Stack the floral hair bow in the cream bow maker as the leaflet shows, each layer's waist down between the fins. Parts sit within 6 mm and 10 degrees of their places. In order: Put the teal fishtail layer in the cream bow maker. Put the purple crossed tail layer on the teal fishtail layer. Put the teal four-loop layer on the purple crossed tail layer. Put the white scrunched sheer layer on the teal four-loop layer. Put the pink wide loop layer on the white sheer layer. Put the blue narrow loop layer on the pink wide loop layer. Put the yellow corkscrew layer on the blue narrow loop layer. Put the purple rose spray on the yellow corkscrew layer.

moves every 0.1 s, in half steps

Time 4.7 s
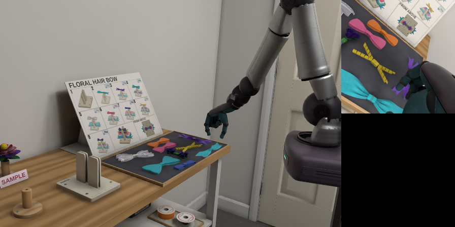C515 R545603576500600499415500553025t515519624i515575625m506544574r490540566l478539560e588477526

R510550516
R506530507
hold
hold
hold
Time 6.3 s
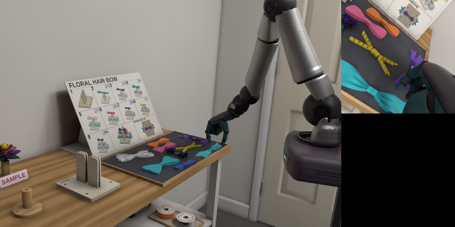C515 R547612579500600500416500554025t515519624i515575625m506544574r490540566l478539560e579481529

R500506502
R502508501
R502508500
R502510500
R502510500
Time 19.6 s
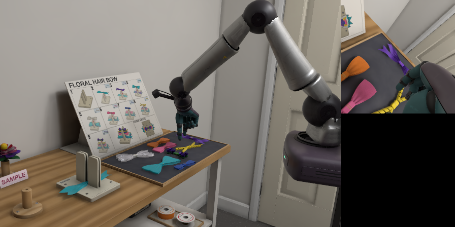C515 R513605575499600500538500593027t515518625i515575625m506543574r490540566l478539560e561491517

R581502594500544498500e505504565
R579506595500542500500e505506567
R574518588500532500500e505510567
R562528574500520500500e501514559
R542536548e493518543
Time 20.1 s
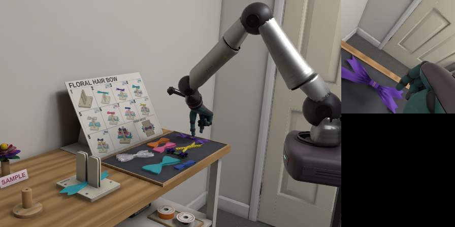C515 R530607594500600499561500579027t515518625i515575625m506543574r490540566l478539560e563492531

R522534526
R510522508
hold
hold
hold
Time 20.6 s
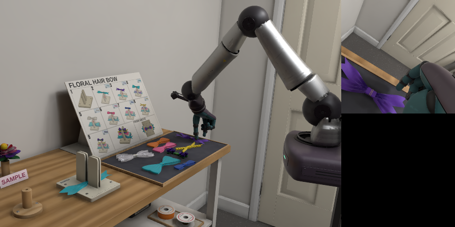C515 R532612597500600500562500578027t515518625i515575625m506543574r490540566l478539560e561495534

hold
R500500500
R496500501
R494502501
R493504504500502500500
R495504503
R497506503
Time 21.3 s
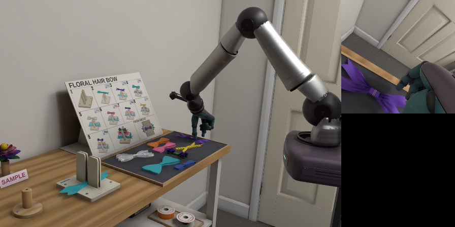C515 R531613597500600500563500578027t515518625i515575625m506543574r490540566l478539560e560496535

R500508500
R500510500
R502512500
R502512500
R502510500
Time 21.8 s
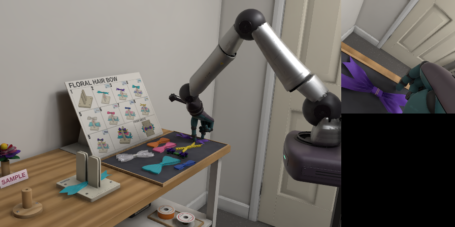C515 R531615598500600500563500578027t515518625i515575625m506543574r490540566l478539560e559497535

R502510500
R502510500
R502498500
hold
hold
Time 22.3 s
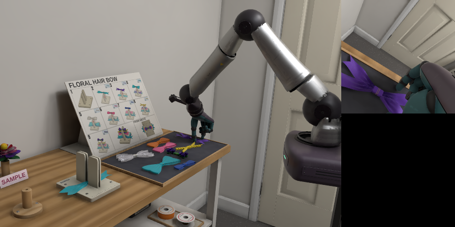C515 R531616597500600500563500578027t515518625i515575625m506543574r490540566l478539560e559497535

hold
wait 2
Rt500505500i500495500
R502500500
Rt500505500i500495500
Rt500505500i500495500
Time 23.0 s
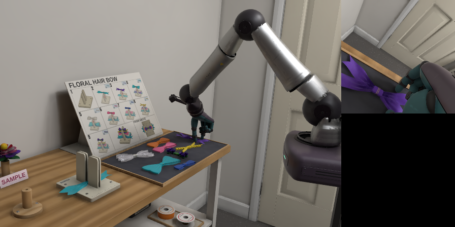C515 R531615598500600500563500578020t515522625i515571625m506543574r490540566l478539560e559497535

Rt500505500i500495500
Rt500502500i500497500
Rt500504499i500495499l501500499
Rt500508498i501491498m500500497r500500497l501500497
hold
Rt501510498i502490498m500500497r500500497
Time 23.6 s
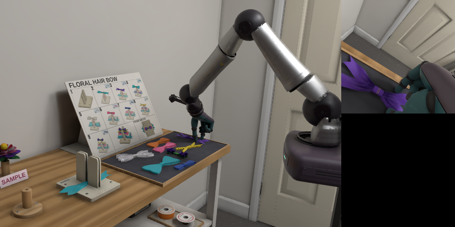C515 R531615597500600500563500578017t515525624i515570625m507543571r490540563l479539557e559497535

Rt501508498i501491498m500500497r500500497l501500498
Rt501509498i501490498m500500497l501500498
Rm500500497r500500497l500500498
Rt501506499i501493499m500500497r500500497l500500498
R502498500t500507499i501492499m500500497l500500498
R502482500t500506499r500501498l500501498
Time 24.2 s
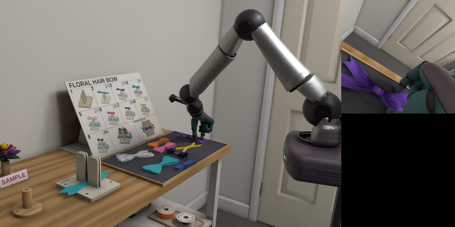C515 R531615597500600500563500578017t515525624i515570626m507543567r490540560l479540554e559497535

R497460497t500506499i501493499m500501498
R480438476500496500500t500505499i500495499m500501500r500502500l500501500
R459430448500488500500m500500501r500501501l500500501
R439440424500476500500m500500502
R430458411500466500500i501495499m500500502r500500501l500500501e513478450
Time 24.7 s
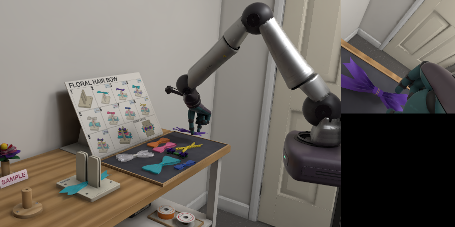C515 R526606592500600500560500580018t515524625i515569626m507544566r490541559l478541553e564491531

R427472406500458500500
R427476406500454500500
R427478408500452500500
R429478408500452500500
R427478408500454502500
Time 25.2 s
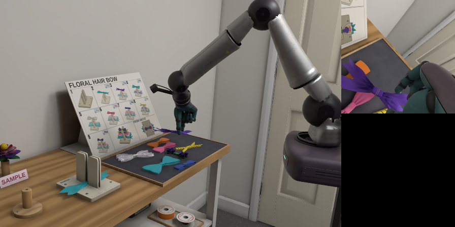C515 R508599570501600500528500596018t515524624i515569626m507544567r490541560l478541554e566488522

R427478408500454502500e503494467
R427478408500454502500e499496469
R427478408498452500500e498498474
R428478410498452500500
R428480410500452500500
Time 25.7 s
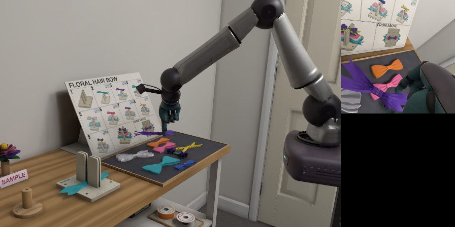C515 R492594550500600500493500600018t515524624i515569626m507544567r490541560l478541554e566487515

R427478408500452502500
R429478408500452500500
R430478409498454500500
R428478410498454500500e484512485
R428480410499452502500
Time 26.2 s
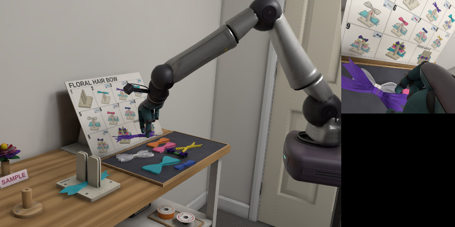C515 R476590531501600500459500591018t515524624i515569626m507544567r490541560l478541554e563489513

R427480408500452502500
R430482409500452502500
R428484410500454500500
R425490408498454500500
R425496405498456500500e460542487
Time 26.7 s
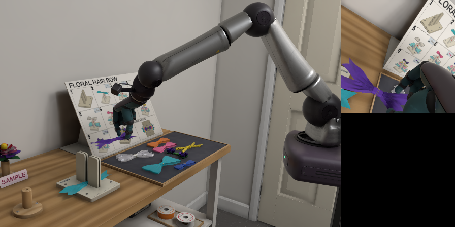C515 R459587510501600500430500571018t515524624i515569626m507544567r490541560l478541554e558494511

R427502408499464502500t501506499i500494499
R433506413499474502500t501507499i500493499
R447506432t502508498i501492498m500500499r499501499l501500499
R462506451t501507499i501493499m500500498
R480502474500498502500t501505499i501495499m500500499
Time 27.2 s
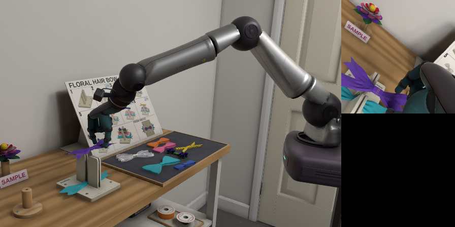C515 R445588493501600500418500557017t516524624i515569626m507544567r490542559l479541553e549504506

R493500489t500505499r500500501l500500501
Rm500500501
Rm500500502
hold
hold
R502508501
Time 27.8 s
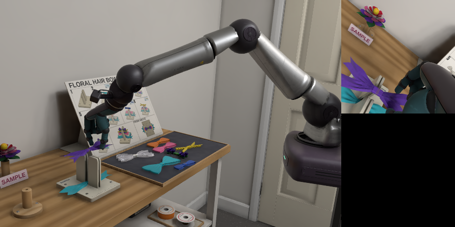C515 R444588492500600500418500557018t516524624i515569626m507544568r490542560l478541554e548506505

R502518501500498500500
R502526501
R503526503500498500500
R503530503500498500500
R502536501
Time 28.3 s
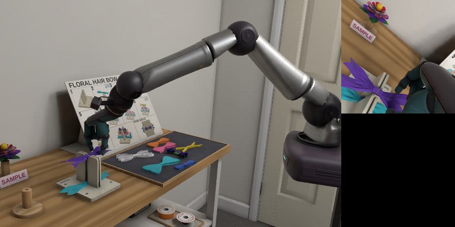C515 R444593492500600500417500556018t516524624i515569626m507544568r490542560l478541554e547507505

R502552501500498500500
R502566501e483528488
R502572501e482530486
R502566500e482530486
R502552501e486526491
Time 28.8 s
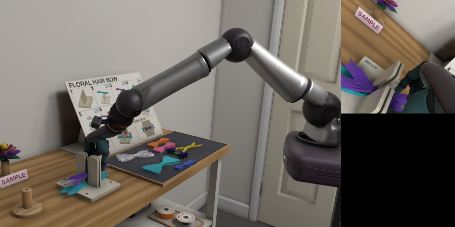C515 R444607492500600500416500555018t516524624i515569626m507544568r490542560l478541554e543513503

R502536501e488520494
R502520501e493514496
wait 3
Rt499504499i500496499
Rt500501500i500499500
Rt500499500i500501500
Rt500497500i500503500
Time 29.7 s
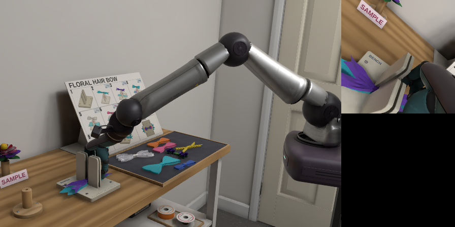C515 R444612492500600500416500555019t515524624i515570626m507544568r490542560l478541554e542515503

Rt500495500i500505500
Rt500495500i500505500m500500503r500500502l500500502
Rt500497500i500503500m500499504
Rt500499500m500499505
R502494501t500496500i500504500r500500502l500500502
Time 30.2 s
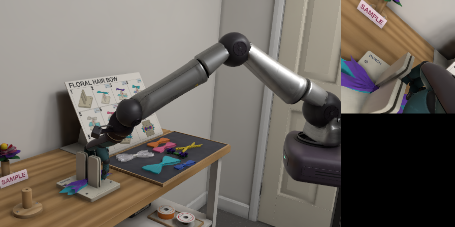C515 R444612492500600500416500555026t515518624i515575626m507543572r490542562l478541556e542515503

R502474501t500495500i500505500r500500502
R508454506m499501501r500500502
R533442525r500500502
R565446549l501499501
R590464571r500499501e562414529
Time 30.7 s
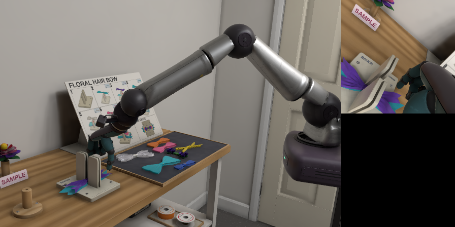C515 R447605494500600500416500555033t515514624i515580626m506544574r490542564l478541558e547507506

R605484582500502500500r500499501
R610496587l500499501
R614502586r500499501
R615502588500502500500
R615504588e564448512
